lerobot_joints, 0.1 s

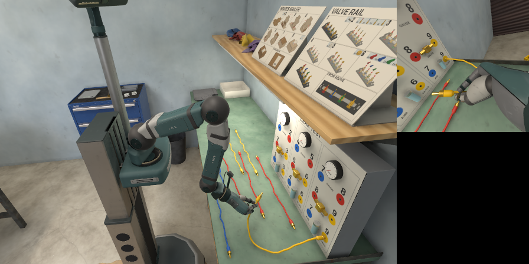R joints 20 59 133 -69 83, 516 -130 116, 79 34 -50, 25 -94 -24, 0, tips 13 35 125, 17 51 126, 6 45 63. Torso joints 780. Base. Camera 264 -769 909, 3 86 -52, 100 -7 -6
{"j1.pos": 20.1, "j2.pos": 58.8, "j3.pos": 133.3, "j4.pos": -69.0, "j5.pos": 82.5, "grip.pos": 0, "thumb_x.pos": 13.1, "thumb_y.pos": 35.3, "thumb_z.pos": 124.8, "index_x.pos": 16.6, "index_y.pos": 51.4, "index_z.pos": 125.6, "middle_x.pos": 6.5, "middle_y.pos": 45.1, "middle_z.pos": 62.8, "t1.pos": 780.4, "forward.pos": 0.0, "left.pos": 0.0, "turn_left.pos": 0.0}

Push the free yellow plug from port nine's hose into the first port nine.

{"j1.pos": 23.6, "j2.pos": 51.6, "j3.pos": 128.5, "j4.pos": -52.3, "j5.pos": 86.9, "grip.pos": 0, "thumb_x.pos": 18.6, "thumb_y.pos": 67.8, "thumb_z.pos": 110.8, "index_x.pos": 23.1, "index_y.pos": 20.4, "index_z.pos": 109.1, "middle_x.pos": 6.5, "middle_y.pos": 45.2, "middle_z.pos": 63.3, "t1.pos": 780.4, "forward.pos": 0.0, "left.pos": 0.0, "turn_left.pos": 0.0}
